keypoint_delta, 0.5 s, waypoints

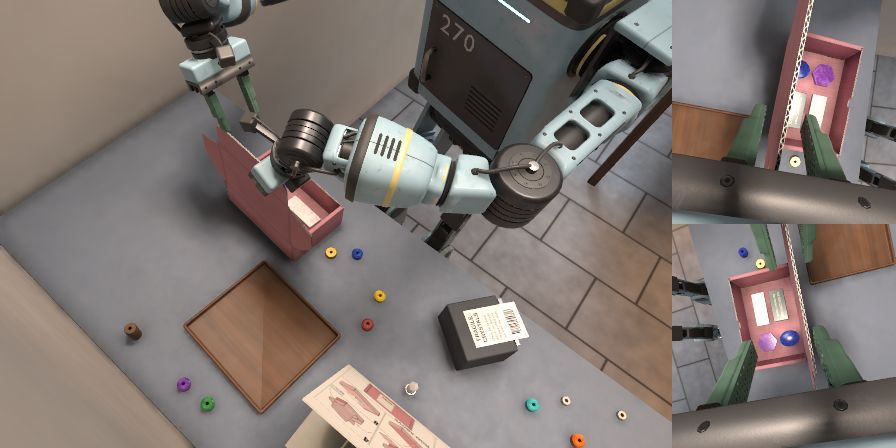R -123 658 616, 31 90 -30, -70 1 -71, 55. L -60 724 523, -29 90 31, 71 -1 70, 35. Base. Camera 976, 7 86 51, 100 -8 0

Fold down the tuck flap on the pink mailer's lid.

R500500500 L500500499475501476524500525 B500500500
